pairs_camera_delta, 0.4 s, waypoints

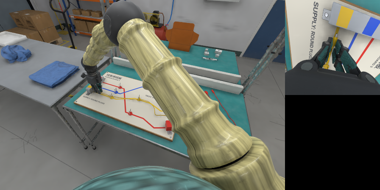R -325 -34 911, -2 70 72, 40 -65 64, 10. Camera 660, 0 -70 -71

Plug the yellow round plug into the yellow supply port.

position x=-9 y=-4 z=+4 rotation rx=+0.0 ry=-0.4 rz=-0.4 grip=-10
